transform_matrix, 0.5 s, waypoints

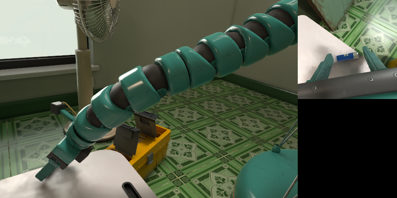R 783 179 290, 66 4 -75, 6 -100 0, 70. Camera 471 554 663, 17 -91 -39, -98 -21 5
matrix: 0.752 0.059 0.656 0.783 0.047 -0.998 0.036 0.179 0.657 0.004 -0.754 0.290; gripper: 0.070

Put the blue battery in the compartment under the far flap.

matrix: 0.753 0.068 0.654 0.785 0.054 -0.998 0.042 0.180 0.655 0.004 -0.755 0.287
